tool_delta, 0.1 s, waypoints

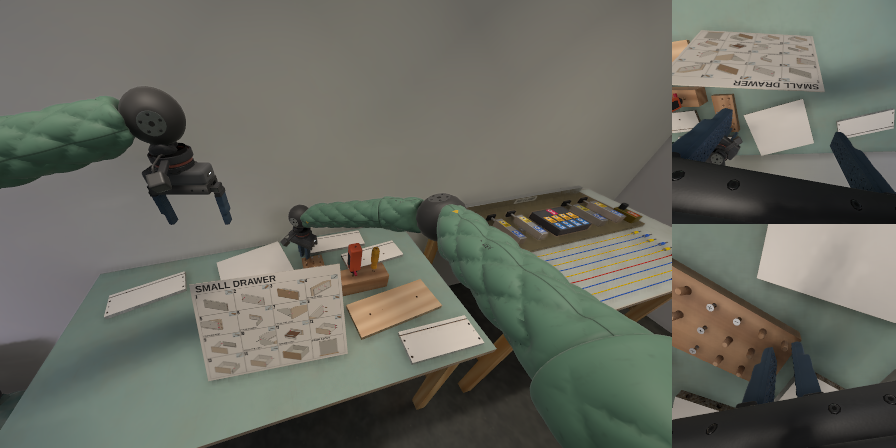R -131 741 711, 1 100 0, -87 1 50, 19. L -298 315 414, 0 100 0, -100 0 -1, 110. Base. Camera 801, 0 62 78, 100 0 0

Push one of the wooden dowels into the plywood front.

R501501513499500499500 L500501500500500500500 B500500500
